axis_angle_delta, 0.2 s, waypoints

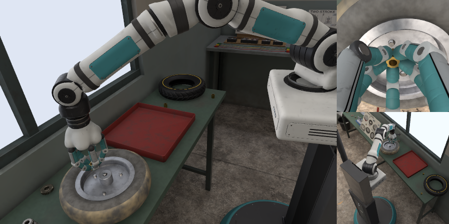R 684 311 122, 0 0 -100, -100 1 0, 13, tips 0 -14 146, 14 -5 146, 9 11 146, -9 12 146, -13 -5 146. Base. Camera 289 758 611, 26 -82 -51, -96 -26 -6

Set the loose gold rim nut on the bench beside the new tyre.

position: -0.4 -2.4 2.0; rotation: 0.10 -0.14 -0.99 11.2; gripper: 0.1; thumb: 0.0 1.0 -0.5; index: -1.3 0.4 -0.8; middle: -1.0 -1.1 -0.9; ring: 1.0 -1.2 -0.9; little: 1.4 0.6 -0.9
